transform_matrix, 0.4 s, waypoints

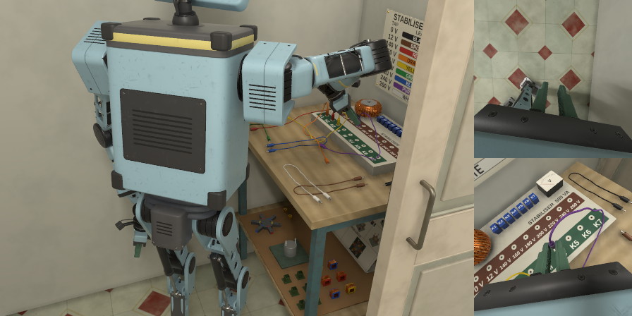R 488 -442 940, 9 -63 -77, -99 -15 1, 11. L 33 288 473, -15 21 -97, 88 47 -4, 20. Base. Camera -1054 -537 1682, 80 30 -52, 34 -94 -2
right matrix: 0.121 -0.989 0.085 0.488 -0.764 -0.148 -0.628 -0.442 0.634 0.011 -0.773 0.940; gripper: 0.011
left matrix: -0.443 0.884 -0.153 0.033 0.859 0.467 0.210 0.288 0.257 -0.039 -0.966 0.473; gripper: 0.020
base: 0.000 0.000 0.000

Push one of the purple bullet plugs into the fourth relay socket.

right matrix: 0.117 -0.989 0.087 0.488 -0.766 -0.146 -0.626 -0.441 0.632 0.007 -0.775 0.912; gripper: 0.000
left matrix: -0.443 0.883 -0.153 0.034 0.859 0.467 0.211 0.288 0.258 -0.038 -0.966 0.474
